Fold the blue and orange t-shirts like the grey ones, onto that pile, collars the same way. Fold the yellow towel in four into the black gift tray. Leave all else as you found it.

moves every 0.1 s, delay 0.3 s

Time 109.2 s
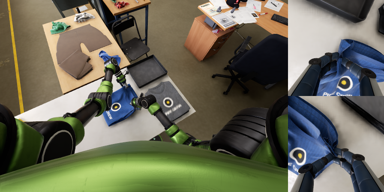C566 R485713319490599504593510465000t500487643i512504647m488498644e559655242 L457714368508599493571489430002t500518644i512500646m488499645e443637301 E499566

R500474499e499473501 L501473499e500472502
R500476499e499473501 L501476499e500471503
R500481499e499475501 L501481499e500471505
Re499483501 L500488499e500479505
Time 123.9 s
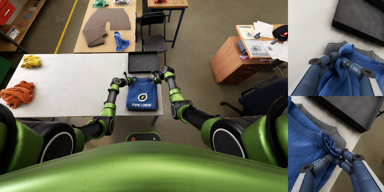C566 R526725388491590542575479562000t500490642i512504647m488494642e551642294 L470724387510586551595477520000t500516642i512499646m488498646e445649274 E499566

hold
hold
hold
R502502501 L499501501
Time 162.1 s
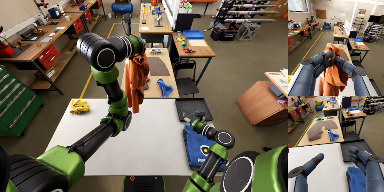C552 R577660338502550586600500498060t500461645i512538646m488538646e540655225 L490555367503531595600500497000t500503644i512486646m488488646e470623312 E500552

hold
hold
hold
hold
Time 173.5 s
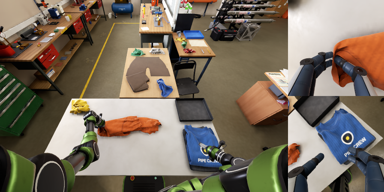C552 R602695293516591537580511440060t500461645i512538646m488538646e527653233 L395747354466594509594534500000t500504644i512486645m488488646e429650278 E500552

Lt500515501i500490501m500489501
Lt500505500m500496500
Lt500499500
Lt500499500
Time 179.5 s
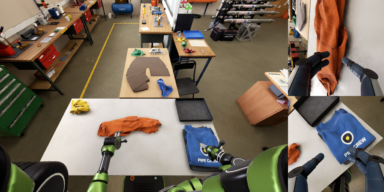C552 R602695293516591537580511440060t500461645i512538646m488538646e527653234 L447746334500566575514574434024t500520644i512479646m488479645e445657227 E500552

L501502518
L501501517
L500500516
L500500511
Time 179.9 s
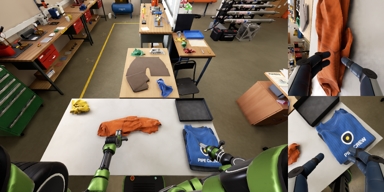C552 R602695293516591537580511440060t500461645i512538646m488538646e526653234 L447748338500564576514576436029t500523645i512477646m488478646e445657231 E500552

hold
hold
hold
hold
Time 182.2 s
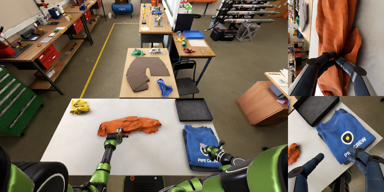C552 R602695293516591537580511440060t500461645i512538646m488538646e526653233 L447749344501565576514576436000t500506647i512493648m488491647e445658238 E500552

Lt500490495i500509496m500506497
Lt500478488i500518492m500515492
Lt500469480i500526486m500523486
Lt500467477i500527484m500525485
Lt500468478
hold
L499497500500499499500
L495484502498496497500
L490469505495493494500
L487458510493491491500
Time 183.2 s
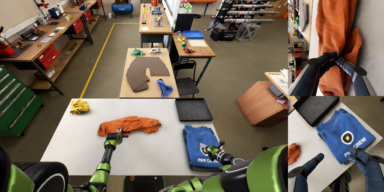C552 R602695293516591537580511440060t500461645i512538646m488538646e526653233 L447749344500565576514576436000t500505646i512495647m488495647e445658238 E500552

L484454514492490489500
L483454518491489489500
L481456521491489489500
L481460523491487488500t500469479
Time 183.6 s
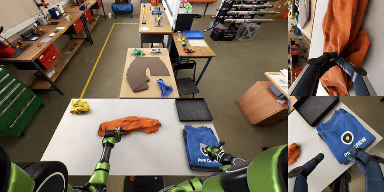C552 R602695293516591537580511440060t500461645i512538646m488538646e526653234 L444740347500569573524571433000t500505646i512495647m488495647e445658238 E500552

L481464525492486488500
L481466527493484487500
L482469530494483487500
L481471534494482487500
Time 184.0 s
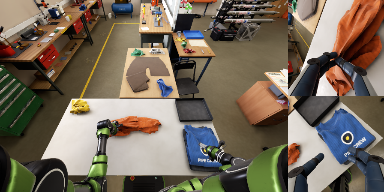C552 R602695293516591537580511440060t500461645i512538646m488538646e526653233 L439727352500575566539561431000t500505646i512495647m488495646e444658244 E500552

L481473537494482487500
L481476538494482487500
L481481538495483487500
L482487537495482487500
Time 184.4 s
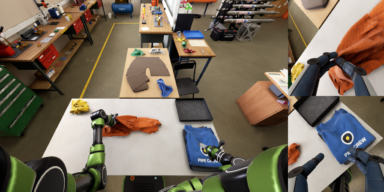C552 R602695293516591537580511440060t500461645i512538646m488538646e527653233 L433717362499580560560548436000t500505645i512495647m488496646e442657256 E500552

L482493537496482488500
L482499537497481488500
L483504537498481488500
L483509536499480488500
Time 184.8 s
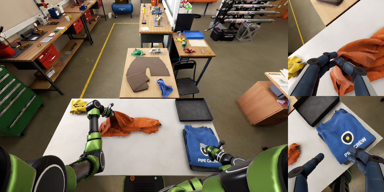C552 R602695293516591537580511440060t500461645i512538646m488538646e527653233 L426710376500584554580532450000t500504645i512495647m488496646e435652274 E500552

L483514536499480488500
L484520536499481489500
L485523534499482489500
L490518523499487493500
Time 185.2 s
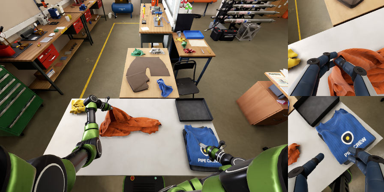C552 R602695293516591537580511440060t500461645i512538646m488538646e527653233 L420712389500586551593519468000t500504645i512495647m488496646e430646287 E500552

L495509511500492496500
hold
L500499499
hold
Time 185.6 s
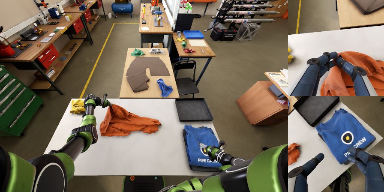C552 R602695293516591537580511440060t500461645i512538646m488538646e527653233 L416719399501587550599508485000t500504645i512495647m488496646e425638297 E500552

hold
hold
hold
hold
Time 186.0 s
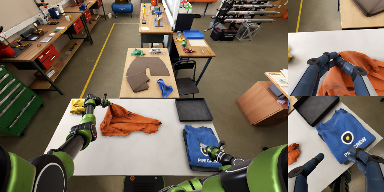C552 R602695293516591537580511440060t500461645i512538646m488538646e526653233 L415720400500587550599507488000t500504645i512495647m488496646e425637299 E500552

hold
hold
hold
hold
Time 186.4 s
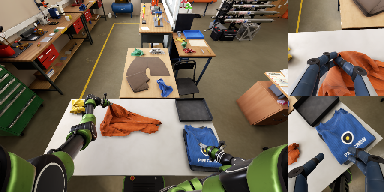C552 R602695293516591537580511440060t500461645i512538646m488538646e527653233 L415720400500587550599507488000t500504645i512495647m488496646e425637298 E500552

hold
L502499499
L503499499 B500502500
L505499498 B500504500
L505499498 B501505500
L507499498 B501506500
L509499498 B501508500
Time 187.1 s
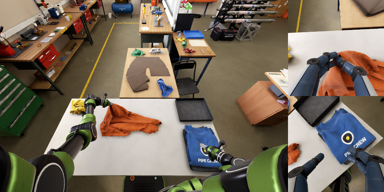C552 R602695293516591537580511440060t500461645i512538646m488538646e526653233 L416720400500587550599507488000t500504645i512495647m488496646e425637298 E500552

L511499498 B501509500
L512499497 B501510500
L514499498 B501511500
L516499497 B501512500
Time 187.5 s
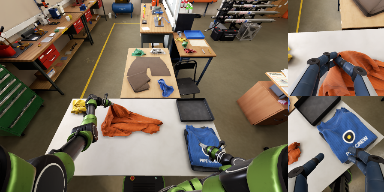C552 R602695293516591537580511440060t500461645i512538646m488538646e527653233 L418720399500587550599507488000t500504645i512495647m488496646e427639297 E500552

L517499497 B501513500
L518499497 B501514500
L519499497 B502515500
L520499497 B502515500
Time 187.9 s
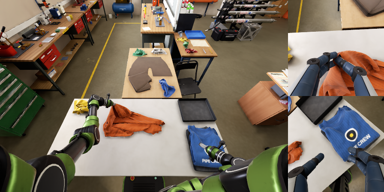C552 R602695293516591537580511440060t500461645i512538646m488538646e527653233 L423720399500587550599507488000t500504645i512495647m488496646e429640296 E500552

L520499497 B502516500
L522499497 B502516500
L522499496 B502517500
L522499496 B501517500
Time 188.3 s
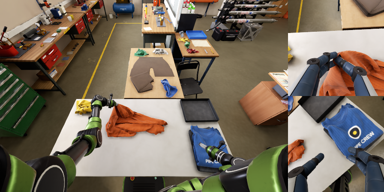C552 R602695293516591537580511440060t500461645i512538646m488538646e526653233 L430720398500587550599507488000t500504645i512495647m488496646e432643293 E500552

L522499496 B501517500
L521499496 B502516500
L522499497 B502516500
L521499498 B502516500
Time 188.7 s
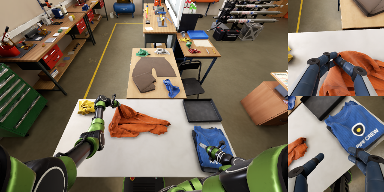C552 R602695293516591537580511440060t500461645i512538646m488538646e526653233 L437720397500587550599507488000t500504645i512495647m488496646e436645290 E500552

L521499497 B501515500
L520499497 B501515500
L519499496 B502514500
L518499496 B502513500
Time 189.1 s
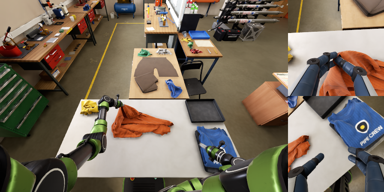C552 R602695293516591537580511440060t500461645i512538646m488538646e527653233 L444720397500587550599507488000t500504645i512495647m488496646e438646288 E500552

L517499498 B501512500
L517499498 B501512500
L515499497 B501510500
L512499497 B501509500
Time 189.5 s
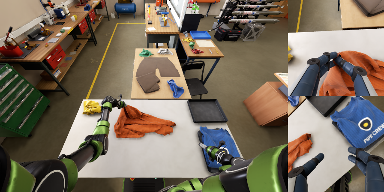C552 R602695293516591537580511440060t500461645i512538646m488538646e527653233 L450720396500587550599507488000t500504645i512495647m488496646e441647287 E500552

L511499498 B501508500
L510499498 B501507500
L508499498 B500505500
L506499498 B500503500
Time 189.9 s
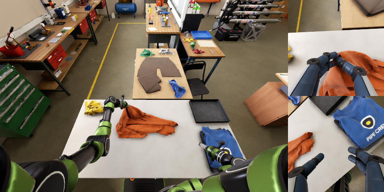C552 R602695293516591537580511440060t500461645i512538646m488538646e527653233 L455720396500587550599507488000t500504645i512495647m488496646e442647286 E500552

B500502500
hold
hold
hold
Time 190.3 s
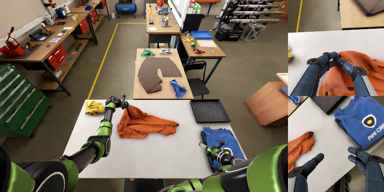C552 R602695293516591537580511440060t500461645i512538646m488538646e527653233 L457720395500587550599507488000t500504645i512495647m488496646e443648286 E500552

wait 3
R500501499
R500505499e500505500 L500498499e500506499
R500509499e500510500 Le500511498
R500514499e500515500 Le500517497
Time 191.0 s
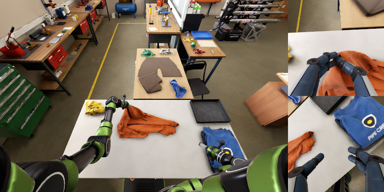C552 R602695293516591537580511440060t500461645i512538646m488538646e526653233 L457720395500587550599507488000t500504645i512495647m488496646e443648286 E500552

R500517499e500519500 Le500520496
R500520499e500522500 Le500523496
R500523499e500524500 Le500526496
R500524499e500526500 Le500527497
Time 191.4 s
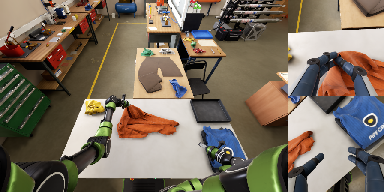C552 R602695293516591537580511440060t500461645i512538646m488538646e526652233 L457716395500587550599507488000t500504645i512495647m488496646e443647285 E500552

R500525499e500527500 Le500528497
R500525499e500526500 Le500527498
R500525499e500525500 Le500526499
R500523499e500523500 L500499499e500523500
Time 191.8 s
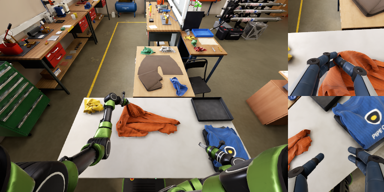C552 R602695293516591537580511440060t500461645i512538646m488538646e526652233 L457708395500586550599507488000t500504645i512495647m488496646e443648284 E500552

R500520498e500521500 Le500520501
R500516498e500517500 L500500499e500517501
R500512499e500513500 Le500512501
R500508499e500508500
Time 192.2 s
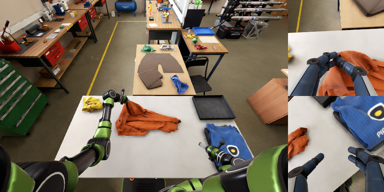C552 R602695293516591537580511440060t500461645i512538646m488538646e526653233 L457699395500587550599507488000t500504645i512495647m488496646e443649283 E500552

hold
hold
hold
hold
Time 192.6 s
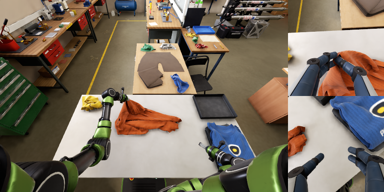C552 R602695293516591537580511440060t500461645i512538646m488538646e526653233 L457696395500587550599507488000t500504645i512495647m488496646e443649283 E500552

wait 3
R493503517498493500500t500503500i500497500m500497500
R485507534496487501500t500505500i500495500m500495500
R477509548494482501500t500505500
R472509551494480500500t500505500i500495500m500495500
R468508550494480499500i500498500m500498500
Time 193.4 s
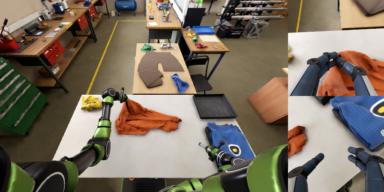C552 R602695294515592537580510441059t500462645i512538646m488537646e527653233 L457696395500587550599507488000t500504645i512495647m488496646e443649283 E500552

R463507549495481499500t500513497i500490499m500490499
R459507546495482499500t500504499i500497500m500497500
R456507543496483499500t500498500i500500501m500500501
R453507539496483498500i500503501m500503501
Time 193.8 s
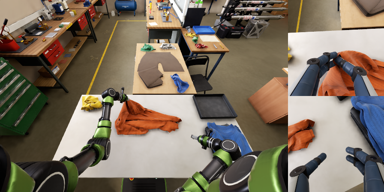C552 R592699312507594532592506462047t500468645i512532646m488532646e542656230 L457696395500587550599507488000t500504645i512495647m488496646e443649283 E500552

R450507537497483498500t500496501
R448508533497484498500
R446508530497484498500
R444508527498485498500
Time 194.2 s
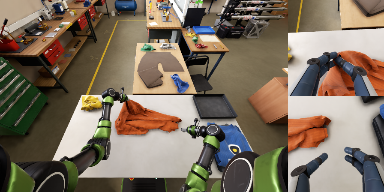C552 R580701325504596528597503478043t500470645i512530647m488530647e549657233 L457696395500587550599507488000t500504645i512495647m488496646e443649283 E500552

R443507524498485498500
R442508520498486498500
R440508516499486498500
R439508513499486497500
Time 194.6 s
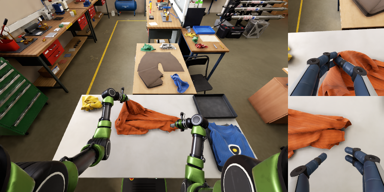C552 R562704336502597525600499496045t500468645i512530647m488530647e554658239 L457696395500587550599507488000t500504645i512495647m488496646e443649283 E500552

R439508510499486497500
R439507507499487498500
R439508503500487498500
R438508500500487498500
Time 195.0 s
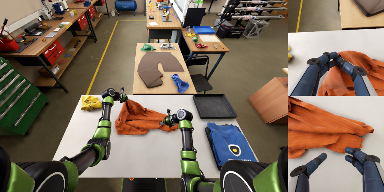C552 R543707342502597523599495512045t500468645i512530647m488530647e555658245 L457696395500587550599507488000t500504645i512495647m488496646e443649283 E500552

R438508497500487498500
R439508494500488498500
R439508490500488498500
R440508487501488498500
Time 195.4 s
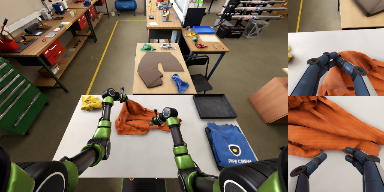C552 R520710344502597523595491529045t500468645i512530647m488530647e553657253 L457696395500587550599507488000t500504645i512495647m488496646e443649283 E500552

R441507485501488498500
R441507482501488498500
R442507479501489498500
R443507476501489499500
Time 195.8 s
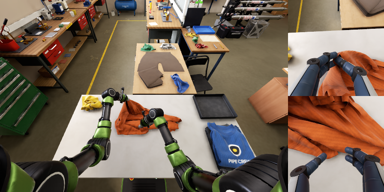C552 R502712342502597523591489540045t500468645i512530647m488530647e550657256 L457696395500587550599507488000t500504645i512495647m488496646e443649283 E500552

R444507474501489499500
R446506471501489499500
R450506471501489499500
R464504478
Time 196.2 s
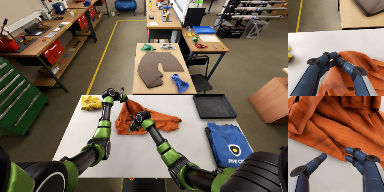C552 R482715336502597524585485551045t500468645i512530647m488530647e544656259 L457696395500587550599507488000t500504645i512495647m488496646e443649283 E500552

hold
hold
hold
hold
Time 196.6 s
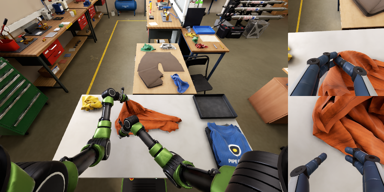C552 R466717327501597526578483561045t500468645i512530647m488530647e538655261 L457696395500587550599507488000t500504645i512495647m488496646e443649283 E500552

R498507502498496498500
R494516506496492497500
R492522510494489495500
R491524511493489495500
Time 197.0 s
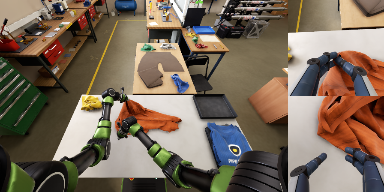C552 R464717326500597526577484562045t500468645i512530647m488530647e537654261 L457696395500587550599507488000t500504645i512495647m488496646e443649283 E500552

R491524511492489495500
R492523509493489495500
R495515506495492497500
hold
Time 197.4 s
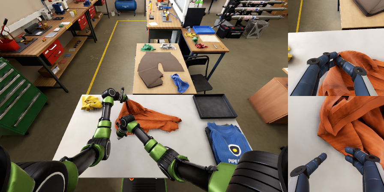C552 R461724329503598520570484570045t500468645i512530647m488530647e531651268 L457696395500587550599507488000t500504645i512495647m488496646e443649283 E500552

hold
hold
hold
hold
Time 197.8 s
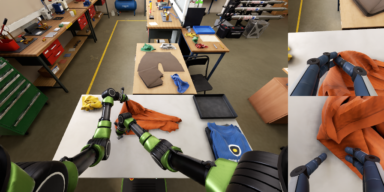C552 R459730331505599514562486577045t500468645i512530647m488530647e524646277 L457696395500587550599507488000t500504645i512495647m488496646e444649282 E500552

R501500500
R501501500
R501502499
R501503499
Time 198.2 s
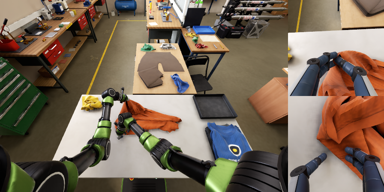C552 R459730332505599514561486578045t500468645i512530647m488530647e523645277 L457696395500587550599507488000t500504645i512495647m488496646e443649283 E500552

R501503499
R501503499
R501502500
R501503500
